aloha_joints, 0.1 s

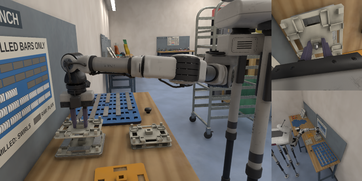R joints -65 102 91 70 79 93 71, 782 307 91, 0 0 -100, -97 -24 0, 27. Torso joints 578. Base. Camera 462 926 377, 17 -95 -24, -99 -17 -3
[-1.136, 1.772, 1.590, 1.223, 1.374, 1.621, 1.240, 0.25, 0.578, 0.000, 0.000, 0.000]

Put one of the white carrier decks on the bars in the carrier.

[-1.141, 1.743, 1.609, 1.240, 1.394, 1.590, 1.232, 0.16, 0.578, 0.000, 0.000, 0.000]
